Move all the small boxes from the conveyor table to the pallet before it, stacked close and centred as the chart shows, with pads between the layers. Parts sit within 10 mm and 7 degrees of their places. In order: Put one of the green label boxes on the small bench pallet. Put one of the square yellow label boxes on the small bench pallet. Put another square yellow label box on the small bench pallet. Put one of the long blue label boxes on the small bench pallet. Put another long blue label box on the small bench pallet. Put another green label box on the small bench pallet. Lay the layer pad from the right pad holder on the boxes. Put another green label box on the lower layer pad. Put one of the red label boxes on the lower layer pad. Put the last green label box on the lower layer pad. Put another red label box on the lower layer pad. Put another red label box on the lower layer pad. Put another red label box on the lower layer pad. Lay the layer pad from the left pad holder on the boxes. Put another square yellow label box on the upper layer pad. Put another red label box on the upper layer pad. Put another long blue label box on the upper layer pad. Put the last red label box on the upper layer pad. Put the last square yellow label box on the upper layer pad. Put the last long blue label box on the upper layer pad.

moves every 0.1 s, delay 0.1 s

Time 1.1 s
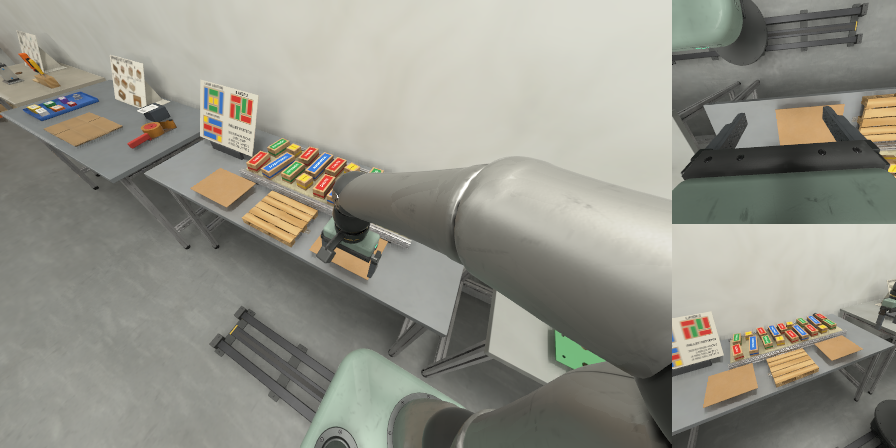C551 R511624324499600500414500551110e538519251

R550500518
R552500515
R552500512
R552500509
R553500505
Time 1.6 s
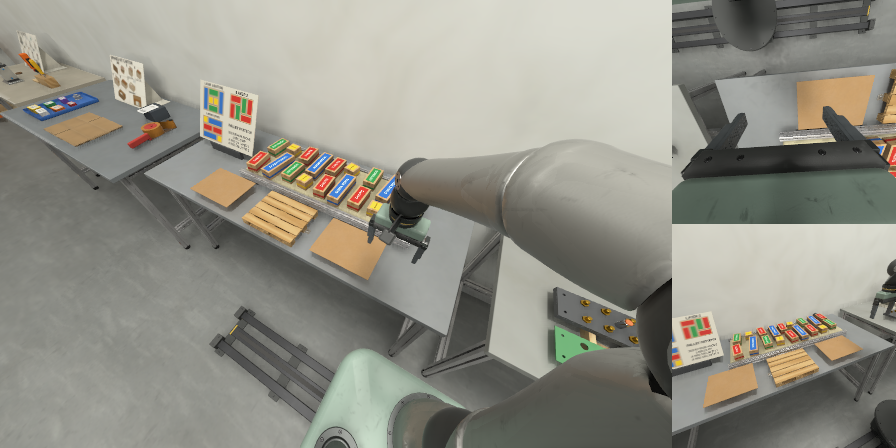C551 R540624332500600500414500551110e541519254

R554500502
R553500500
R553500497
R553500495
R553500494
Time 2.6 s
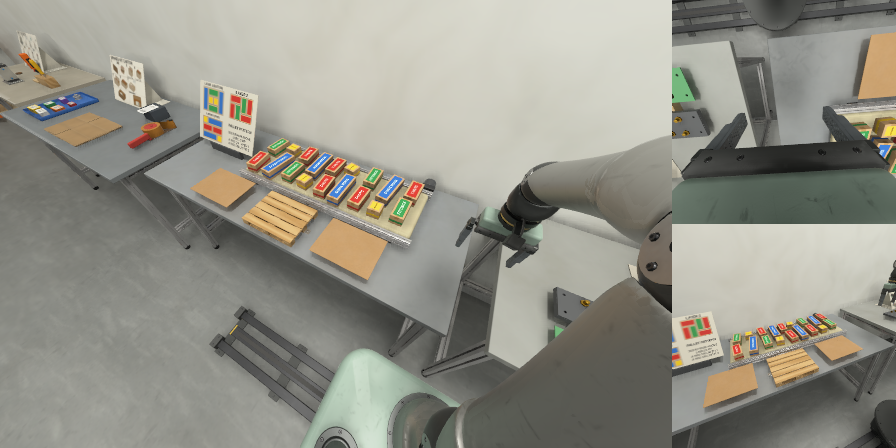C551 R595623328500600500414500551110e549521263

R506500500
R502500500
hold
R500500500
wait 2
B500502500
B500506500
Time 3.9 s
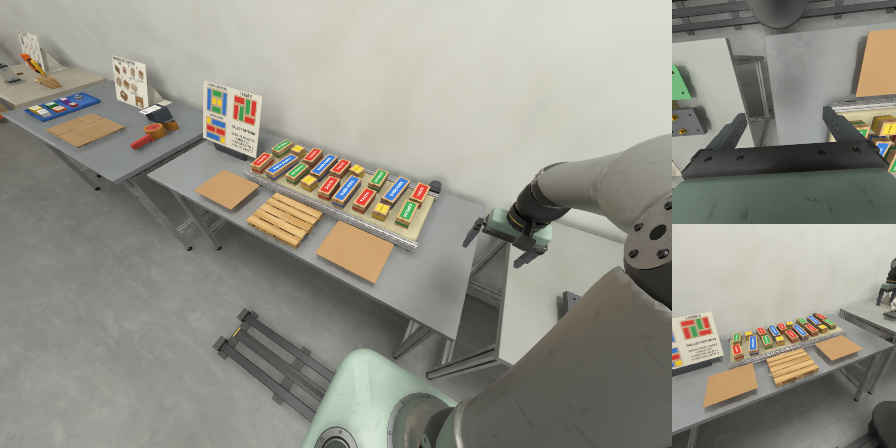C551 R597624328500600500414500551110e548522264

B500542501
B500547501
B500551500
B500555500
B500559500
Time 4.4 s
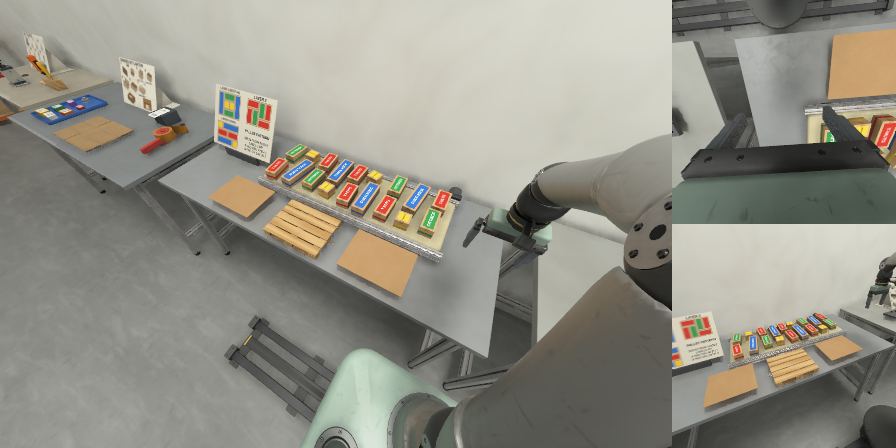C551 R597623328500600500414500551110e547522265

B500563500
B500565501
B500567501
B500569500
B500570500
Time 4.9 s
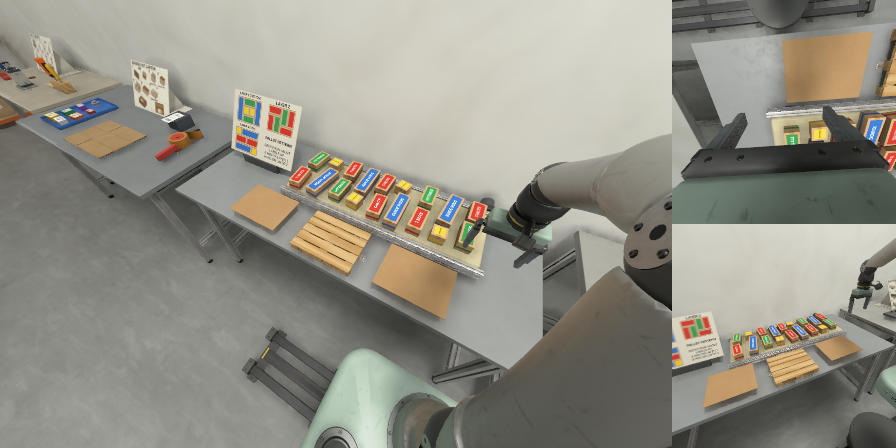C551 R597623328500600500414500551110e546522265

B500571500
B500571501
B500570501
B500569500
B500567500
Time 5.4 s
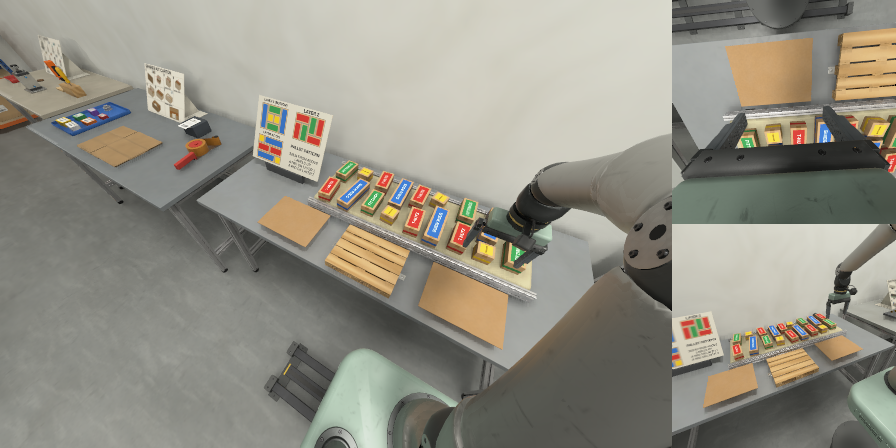C551 R597623328500600500414500551110e546522265

B500565500
B501562500
B501559501
B499556501
B500552500
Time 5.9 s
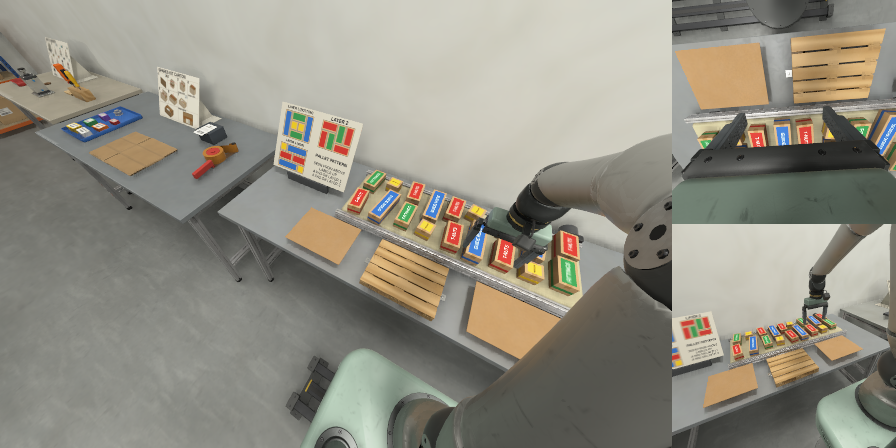C551 R597624327500600500414500551110e547522265

B501547500
B500541500
B500536500
B500531500
B500525500
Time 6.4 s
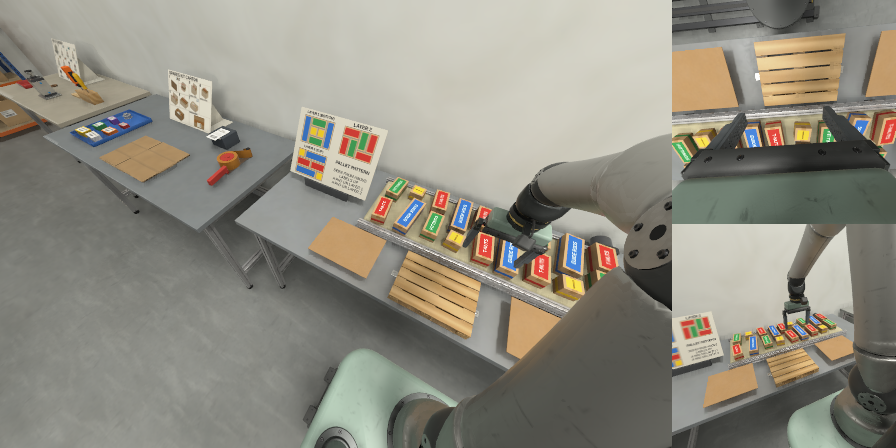C551 R597623327500600500414500551110e548522264

B500519500
B500513500
B500507500
hold
hold
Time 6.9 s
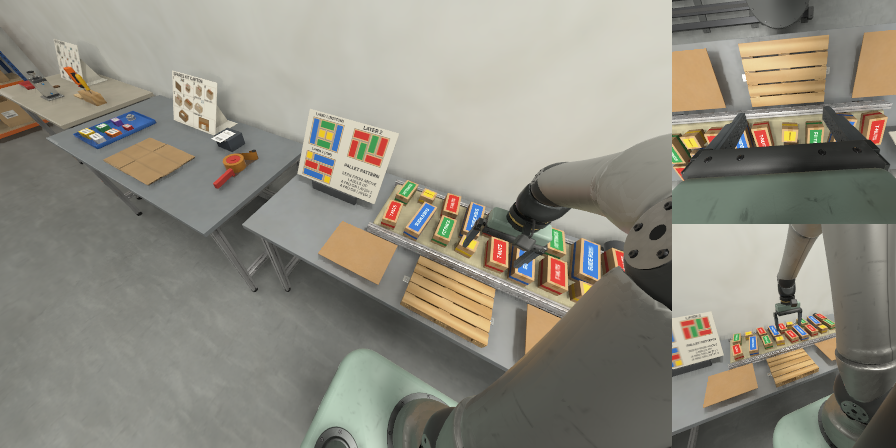C551 R597623327500600500414500551110e550522263

hold
hold
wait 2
R500499500e500503498
Re500506496
Re499508495
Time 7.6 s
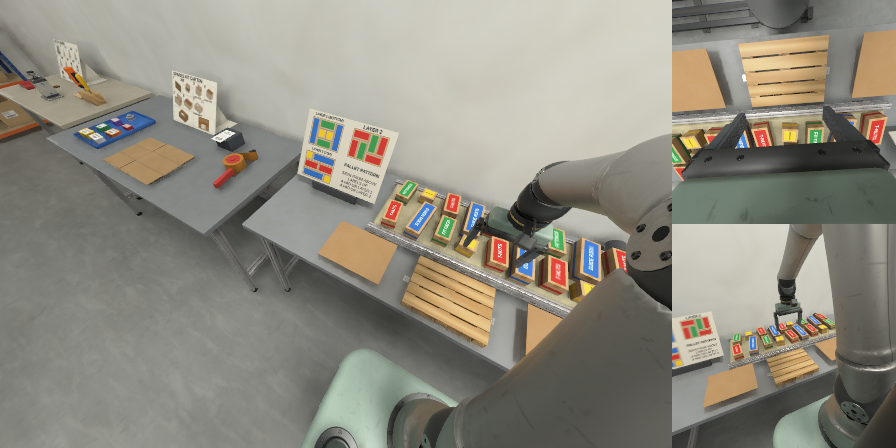C551 R597621327500600500414500551110e550521262

Re499510494
Re499512493
Re499513493
Re499514493
Re500516492
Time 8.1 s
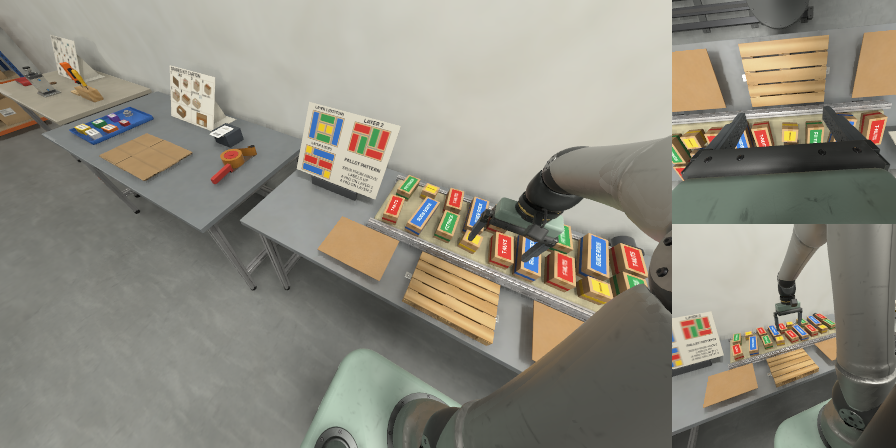C551 R597613327500600500414500551110e549519259

Re500518492
Re499519493
Re499519493
Re500519493
Re500519494
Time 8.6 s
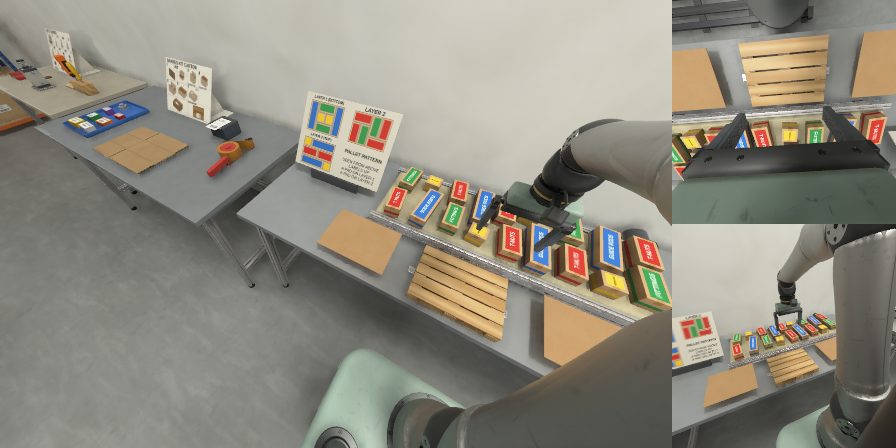C551 R597603328500600500414500551110e549519255

Re499519495
Re499519496
Re500519496
Re500519496
Re500519497
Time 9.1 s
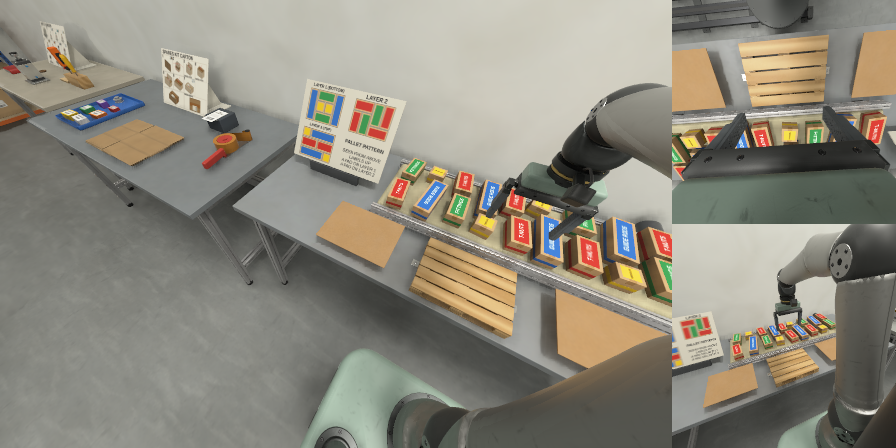C551 R597591327500600500414500551110e549519252

Re500517498
Re500514499
R500501500e500511499
Re500508499
hold
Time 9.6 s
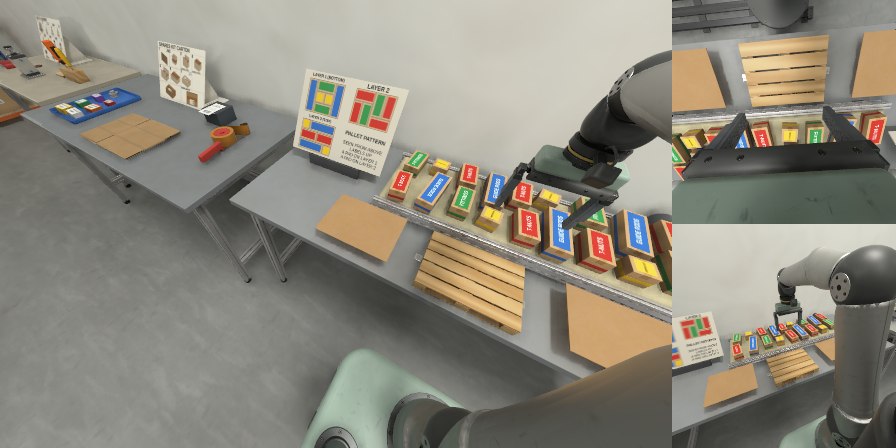C551 R597584327500600500414500551110e549519251

Re500504500
hold
hold
hold
hold
R497505511501500499500
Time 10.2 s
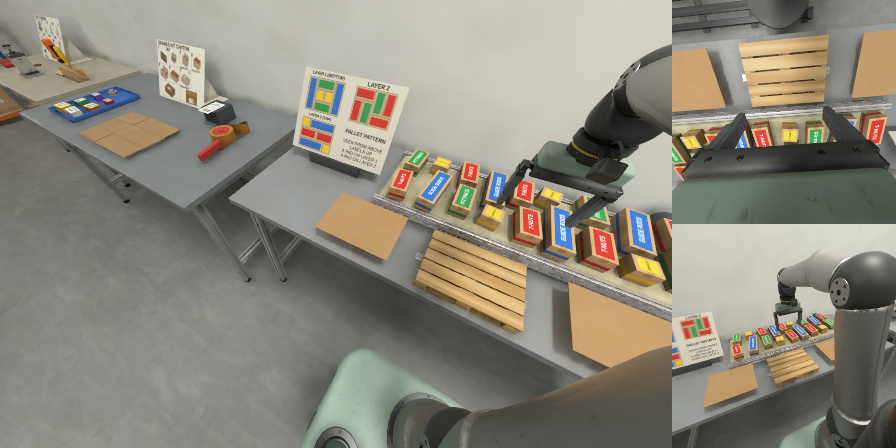C551 R597583328500600500414500551110e549519251

R493509524503501498500
R489513537505501497500
R488515545506501496460
R487517549506501496460
R486517550507502496472
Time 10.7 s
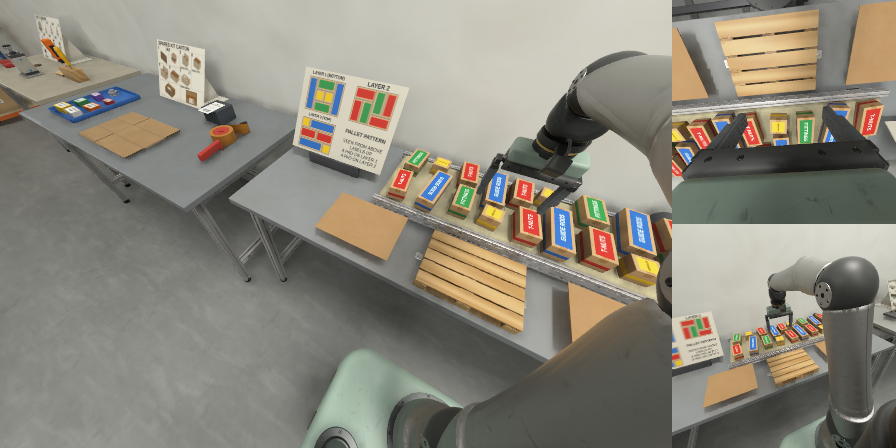C551 R592589345505600507415501552080e547521263

R486517550507502496500
R486517550507501496500
R486517550507501495500
R486516550507501495500
R486516550507501496500
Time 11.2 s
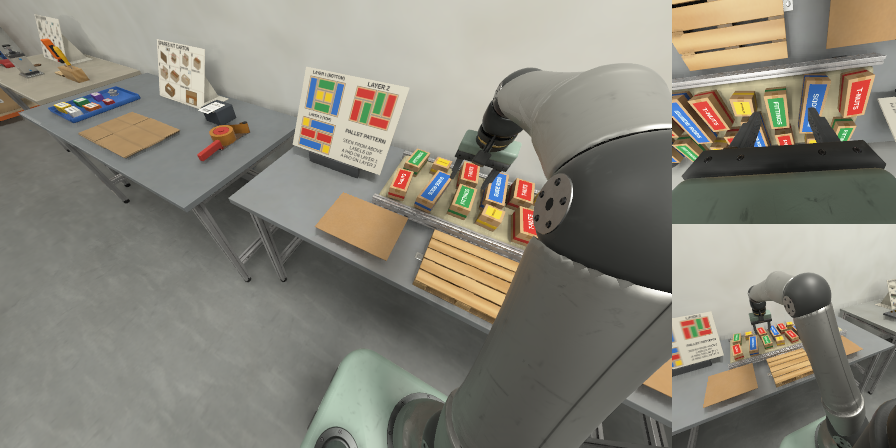C551 R584599373514597519416501555068e544528280

R486517550507502496500
R486517550507502496500e487521533
R486516550507501496500
R487516550508501495500
R487516550508501495500
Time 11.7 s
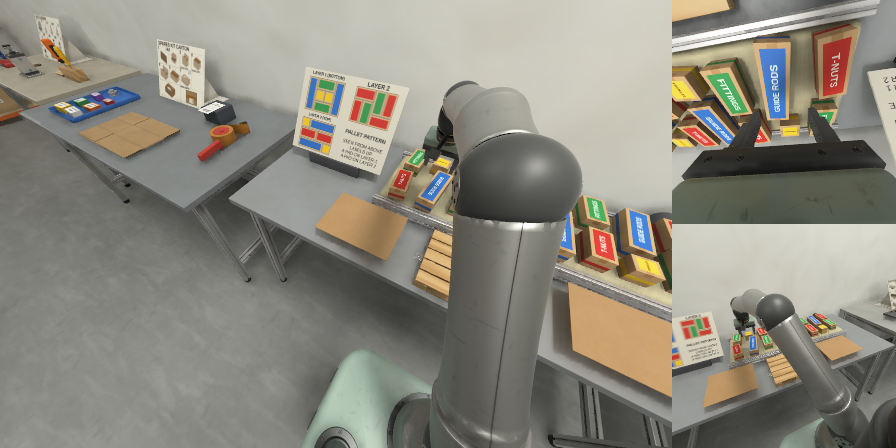C551 R576608401521593530418500557068e539541299

R487515549507501496500
R488515546506501496500
R491512536505501497500
R494507524504501498500
R498502512
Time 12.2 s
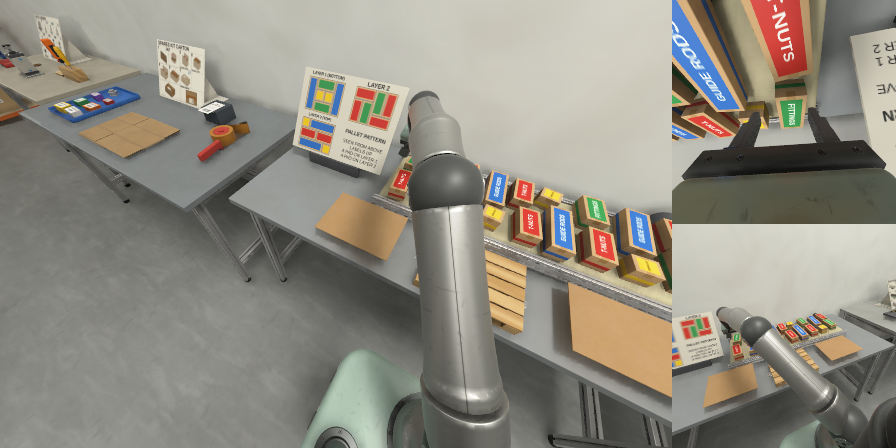C551 R570616424528588539419500559068e536557314

hold
R500500501
hold
hold
hold
R503508504501500499500
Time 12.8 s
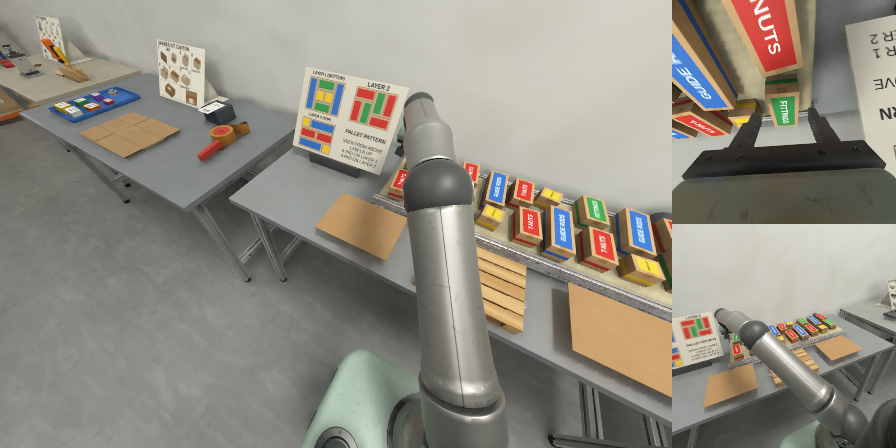C551 R570616427529587540419500559068e536558314

R506516509
R508521511
R509521510
R507518509
R505514507
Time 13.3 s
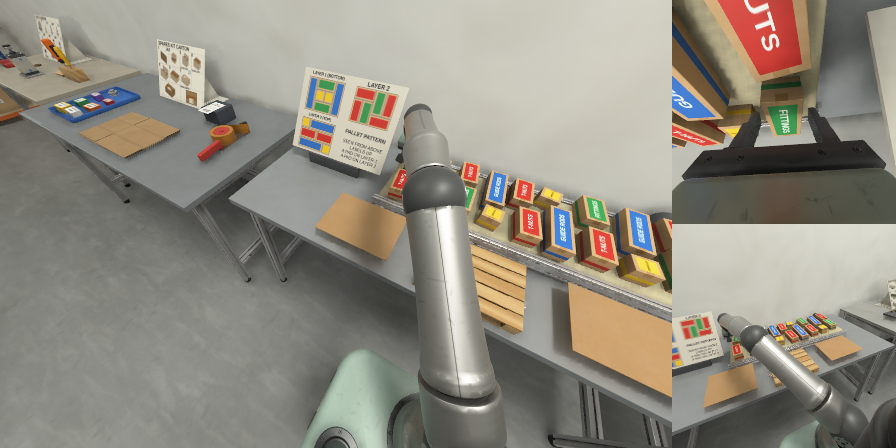C551 R573627432530586541419500559068e538566320

R503507503
R501502501
hold
R500500500500499500478
hold
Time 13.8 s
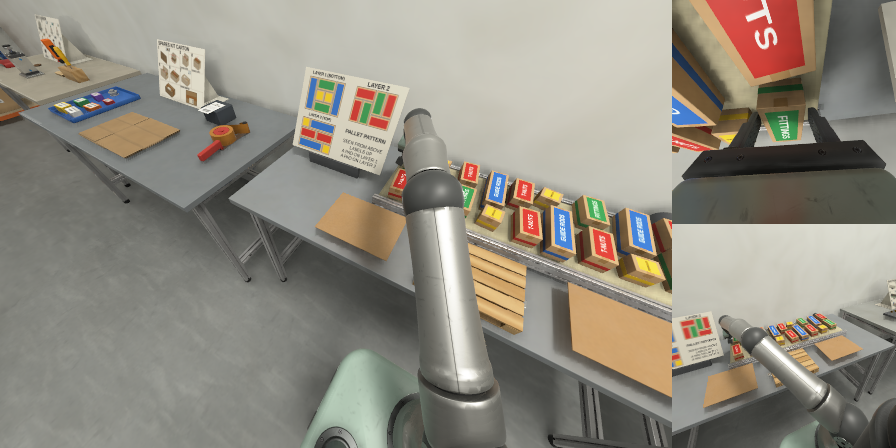C551 R574629433530586541419500559066e539567321

hold
hold
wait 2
R500488500
R501474497500502500500
R504464486500507500500
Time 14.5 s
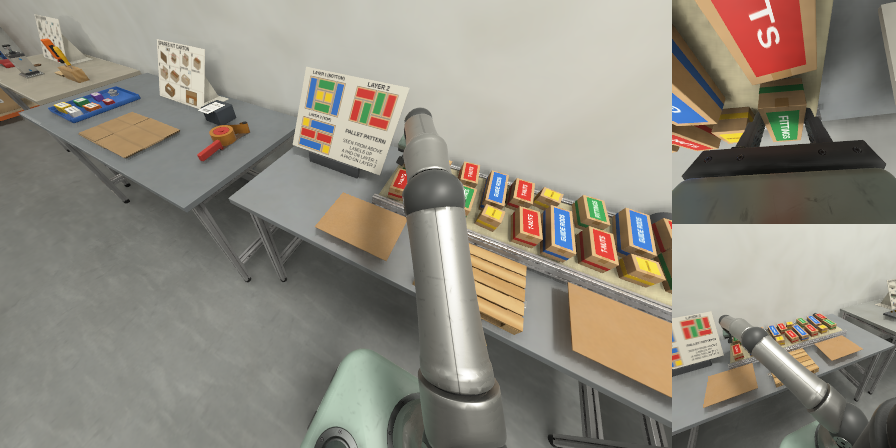C551 R574625432530586541419500559055e539565320

R507463474500512500500
R509475465500516500500
R510491461500518500500
R511500459500519499500
R511500458500519500500
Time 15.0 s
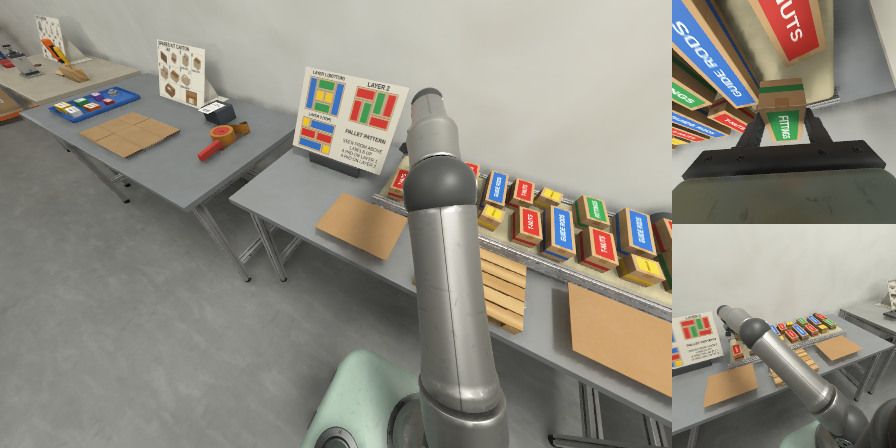C551 R579612416539586532438499578055e532551309

R511500459499519500500
R511500459499519500500
R510501458499519500500e485490486
R510500458500519500500
R509501459500519500500
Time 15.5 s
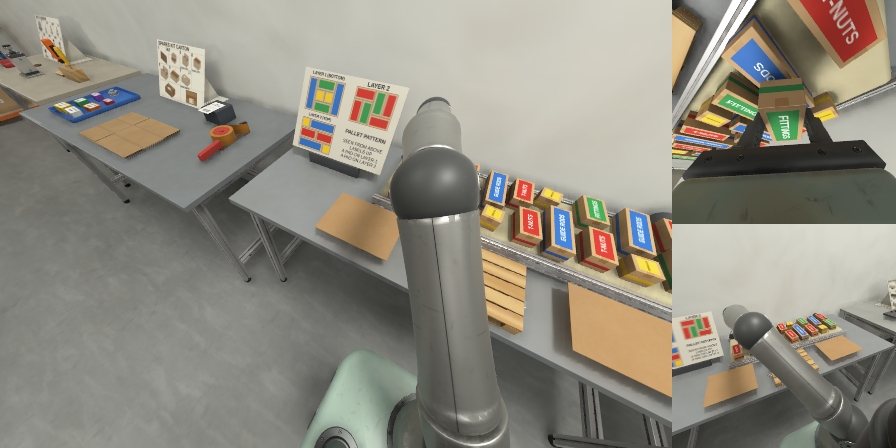C551 R585612393548586516470499595055e524543299

R510500459499519500500
R510500459499519500500
R510500458499519500500
R509500458500519500500
R509501459500519499500
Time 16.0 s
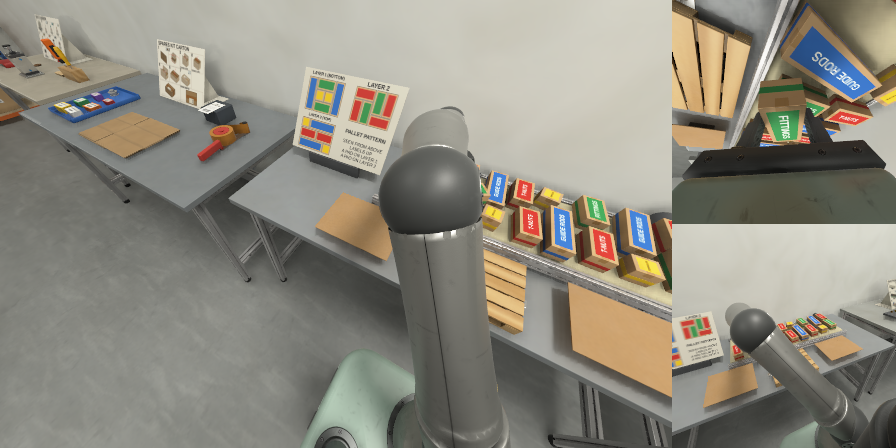C551 R590612369550587497506500600055e521538292

R509506459499519499500
R508514460499519500500
R508524460500519500500
R508531462500517500500
R506526470499513500500
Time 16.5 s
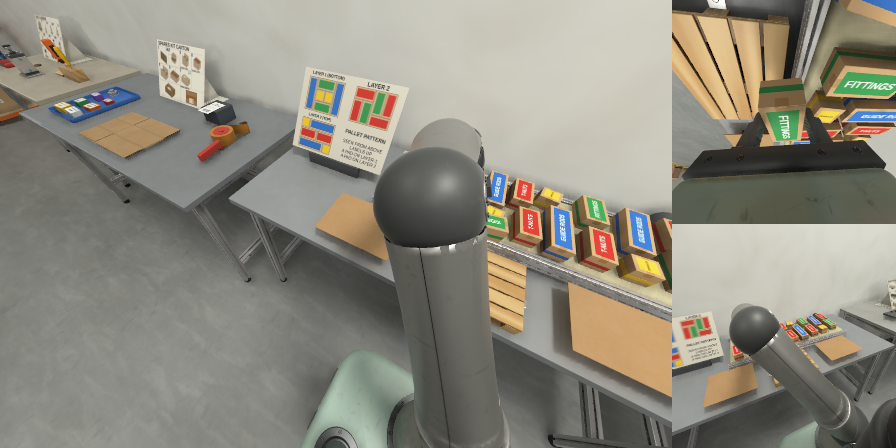C551 R595621347546586480541499591055e519538290

R504517480500509500500
R502509490500505500500
hold
hold
hold
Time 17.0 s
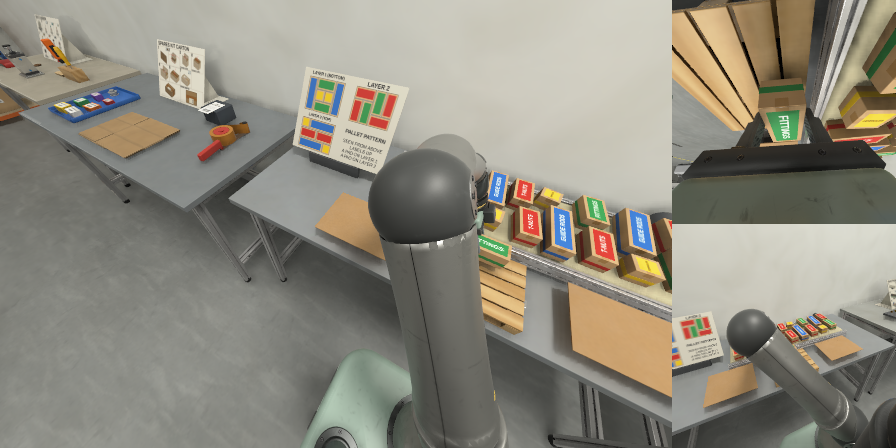C551 R596628339543586474552500586055e518539291

R499506501500499500500
R499512501
R500512501500499500500
R500509500
R499506500
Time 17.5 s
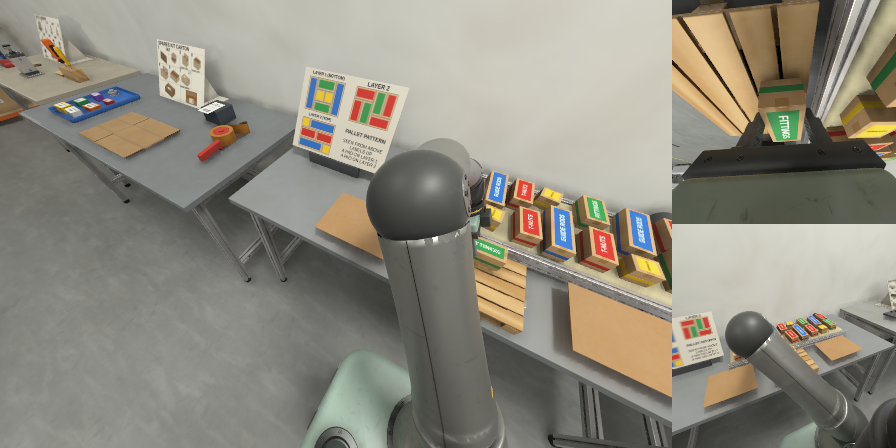C551 R596633339543587475551500586055e518540293

R499502500500500500510
hold
hold
hold
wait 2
R500488500
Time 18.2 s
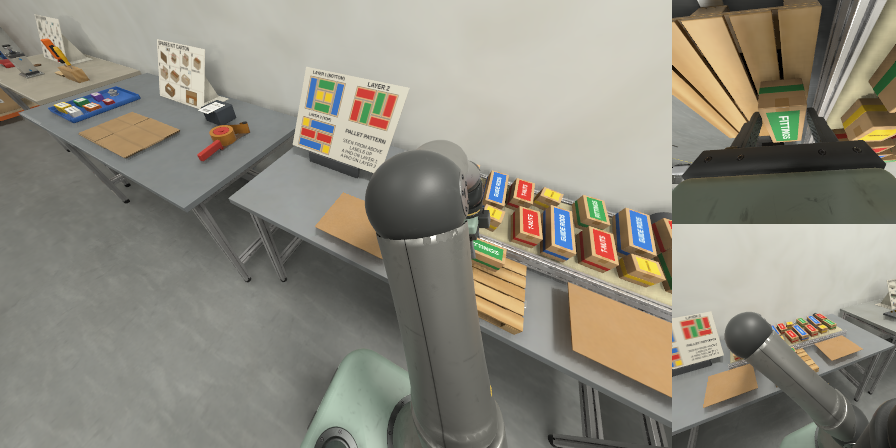C551 R596633339543587475551500586065e518540293

R501475502500499500500
R501469512500494500500
R501471524500488500500
R501481532500484500500
R502491536500482500503
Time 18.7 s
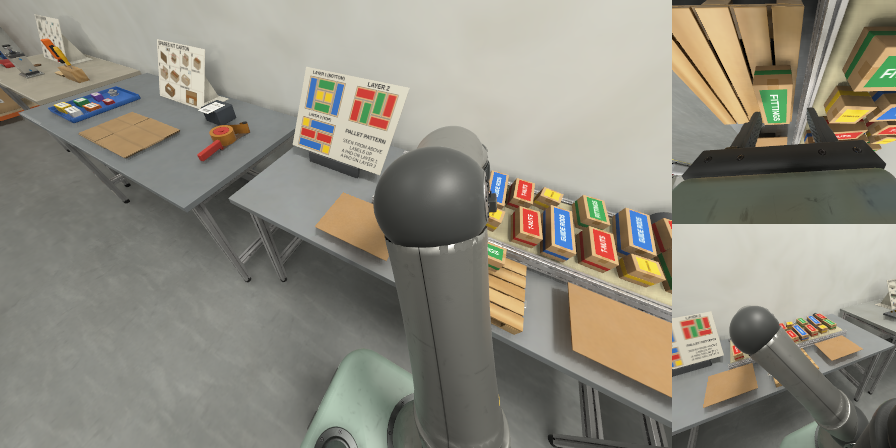C551 R596620347546587481539500592065e521537290

R501496539500482500500
R501498538500482500500
R501500538500481500500
R500500538500481500500
R500500538501481500500
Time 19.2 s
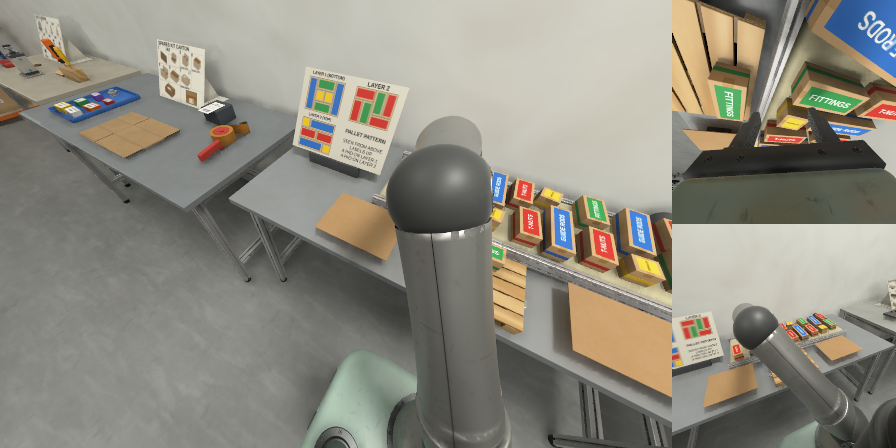C551 R597618368550587497504501600068e525540296

R500500538501481500500
R500500538500481500500
R500500538500481500500
R500500538501481500500
R499500538501481500500
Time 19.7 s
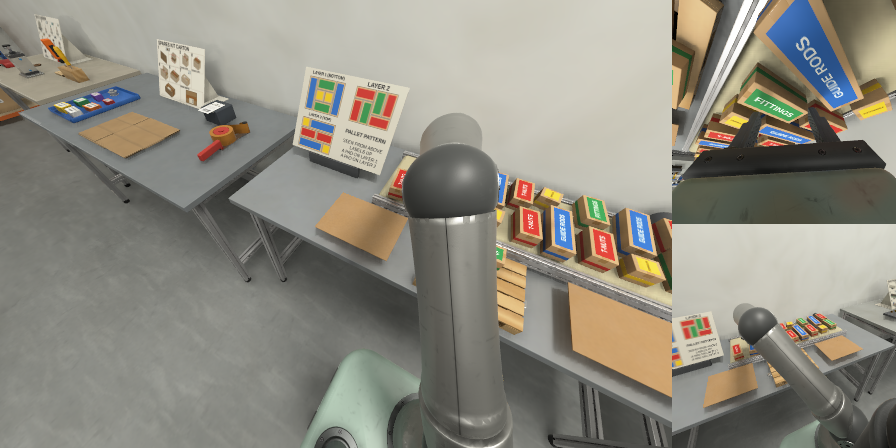C551 R597618389547587515468501595068e532544302

R499500538501482500500
R499500537501482500500
R499500537500481500500
R499500537500481500500
R499500537500481501500
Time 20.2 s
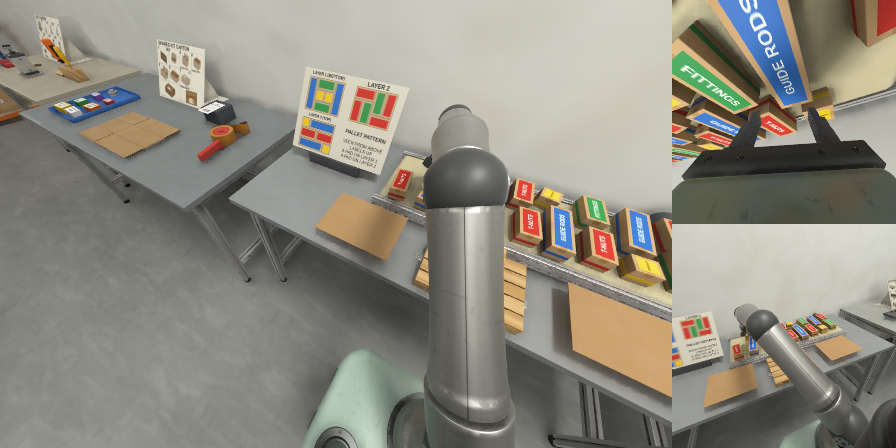C551 R596618411539587531436501577068e543551310

R499500535501482501500
R500502526501487500500
R499504517500492500500
R499503509500495500500
R500501503
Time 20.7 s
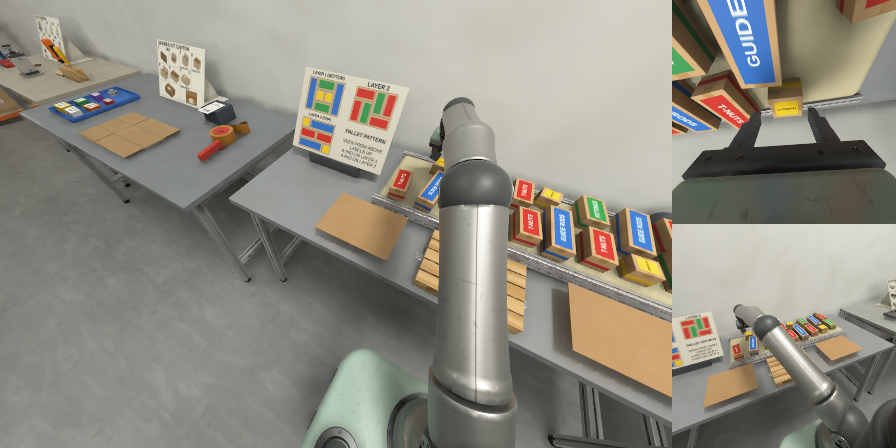C551 R596619425529587540419500559068e551560316

hold
hold
hold
hold
R502506503501500500500
R504513506
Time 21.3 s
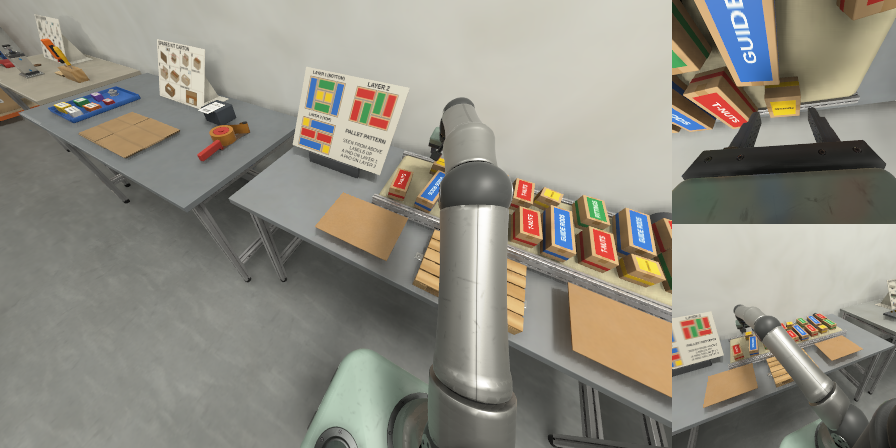C551 R596620426529586541419500558068e551560316

R506517508
R506516508
R505514507
R503510505
R502506502
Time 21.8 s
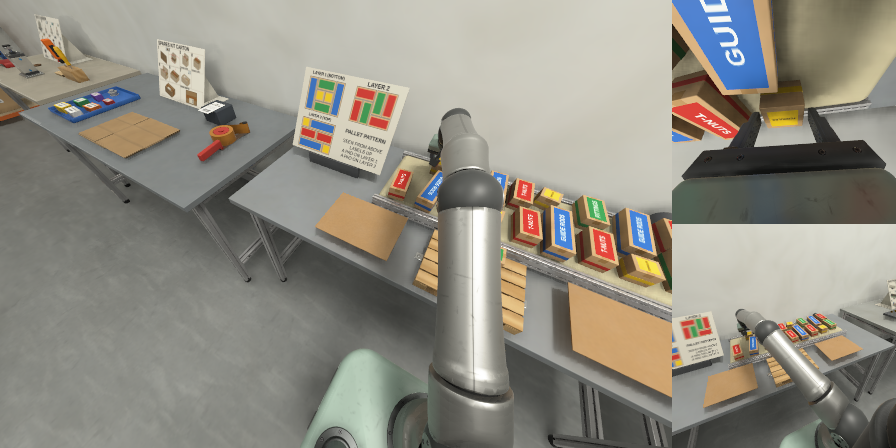C551 R599628430529587541419500558068e554567320

hold
hold
R500500501500500500478
hold
R500500500
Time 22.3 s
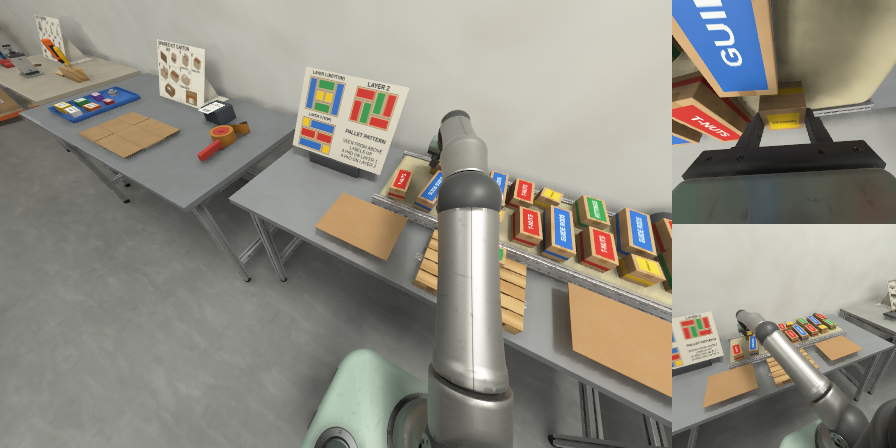C551 R599628430529586541419500558054e554568320

hold
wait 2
R499488500
R499476498
R499465489
R498463478500499500500
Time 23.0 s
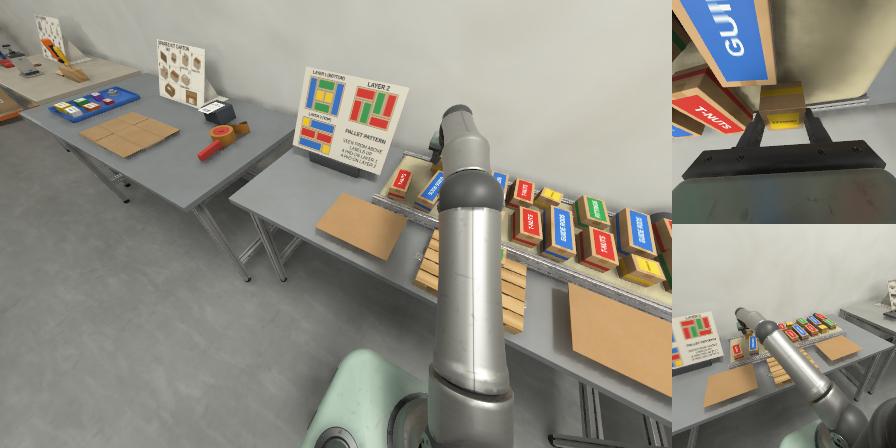C551 R599621429529586541419500558054e554563318

R496474464
R494490453e483453462
R493498449500499500500e484457460
R494499448e489462459
R495501448499499500500e492467460
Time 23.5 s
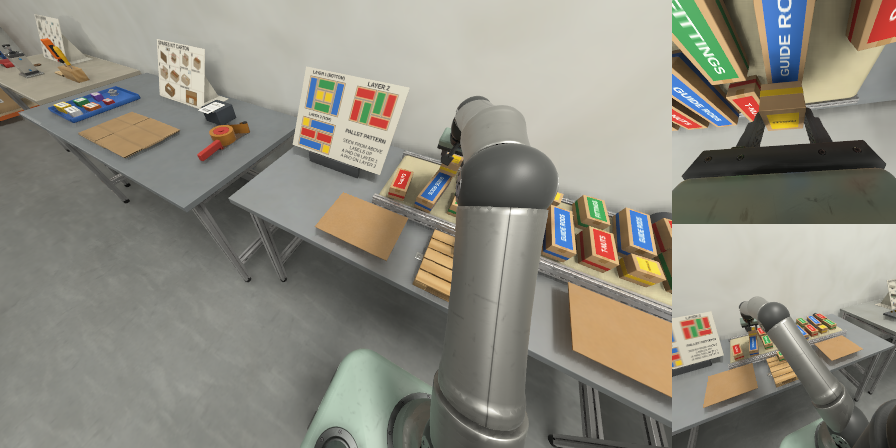C551 R596612406528586543418499557054e547539297

R493501449
R494501448499499500500
R494500448499499501500
R494500449499499501500
R494501450499499500500
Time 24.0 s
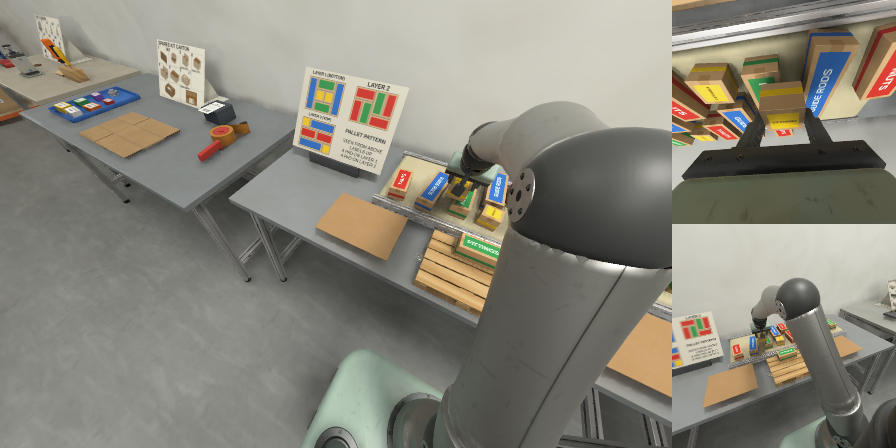C551 R592612377527586543416499555054e544525273

R494503449499499500500
R494505449499499500500
R494507450499499500500
R494508450499499500500
R494508451500499500500
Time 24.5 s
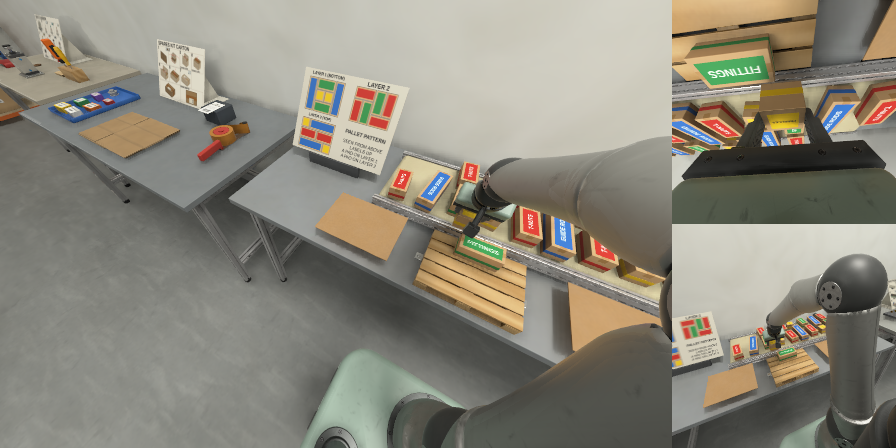C551 R589615348526586543415500553054e546518247

R495508454500499500500
R496506464
R497504477
R499502489
hold
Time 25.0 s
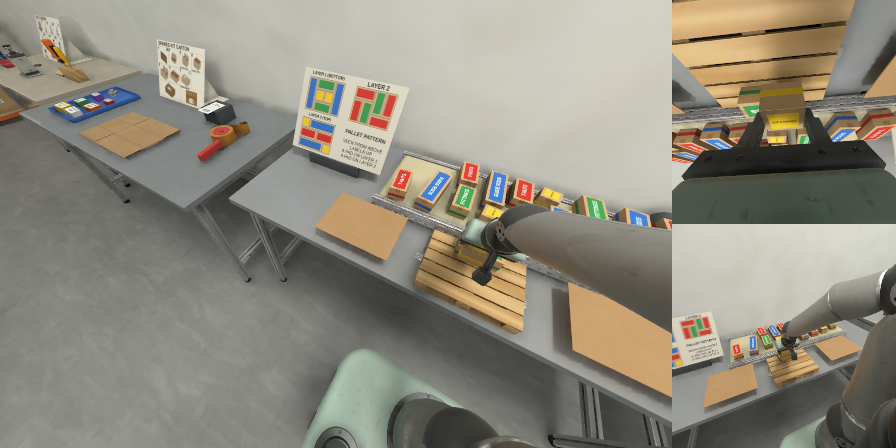C551 R587618329526586543414500552054e549518231

R500500500
R500500500500499500500
hold
hold
R500509500
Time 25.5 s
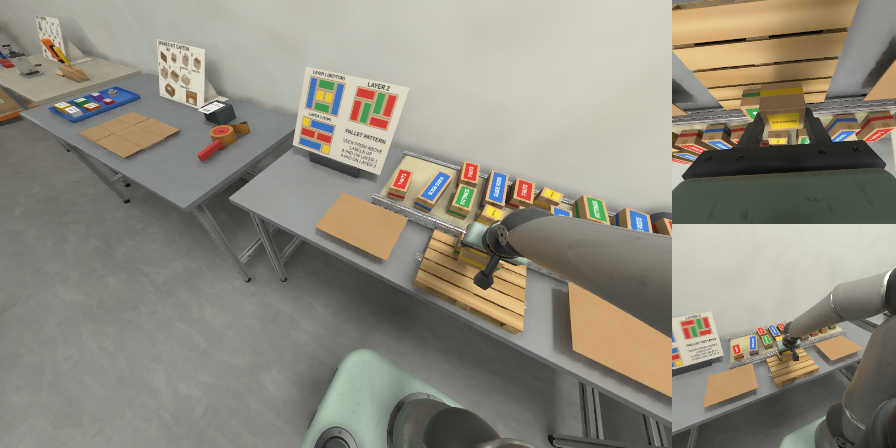C551 R587618329526586543414500551054e549518231

R500519500
R500526501500501500500
R500528500
R500522500
R500514500
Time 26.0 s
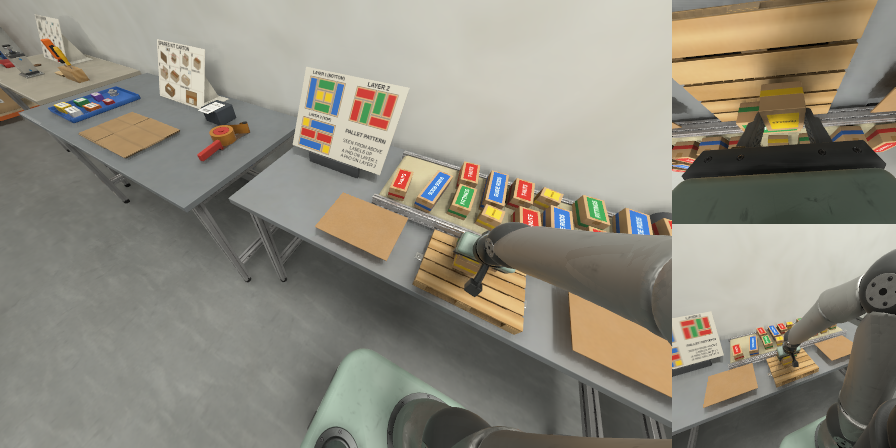C551 R587630329526586543414500552054e547518242

R500507500
R500502500499500501510
hold
R500500500500500500500
hold
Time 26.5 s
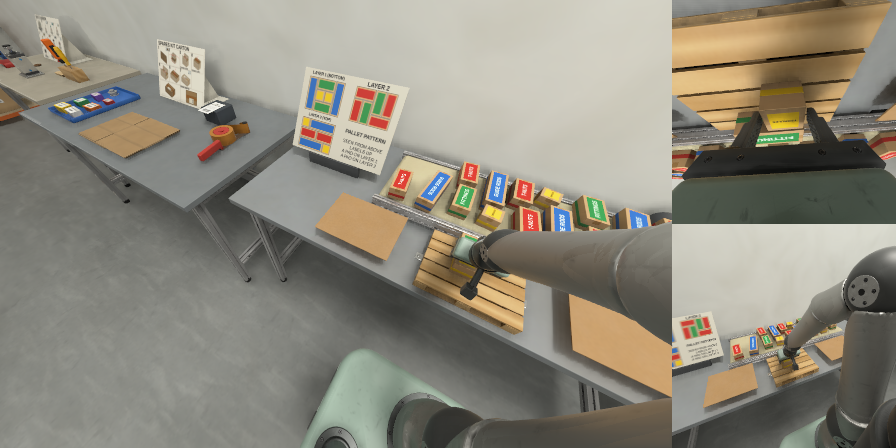C551 R587633329525587543414499552064e547518244

hold
hold
R500490500
R502479501
R507472508498501501500
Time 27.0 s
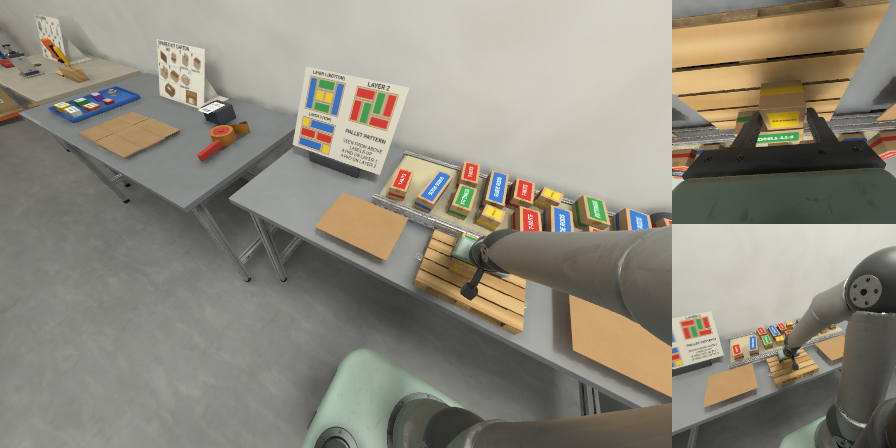C551 R587630329525587543414500552064e548518240

R514472516494502503500
R521481525491502506500
R526493531489502507504
R527499535489503508500
R529499534489503508500e501517566
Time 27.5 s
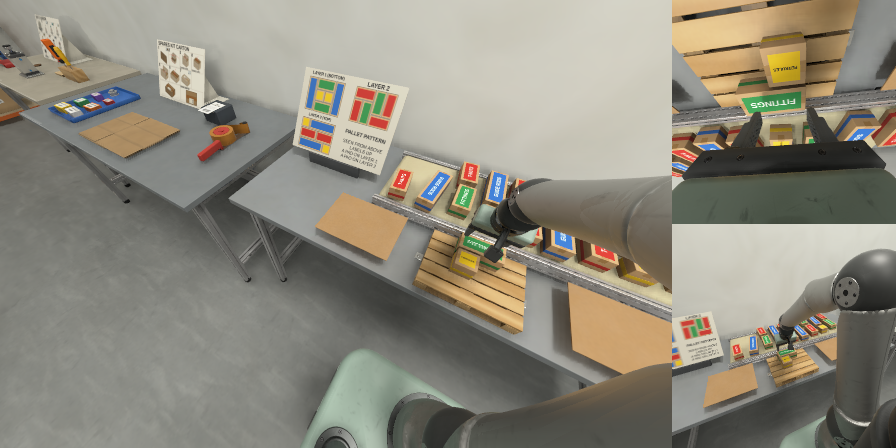C551 R599620343517595526417499556068e547521260

R529499534489503507500
R528499534489503507500
R528499532489503507500
R526500530490503507500
R518502523493502505500
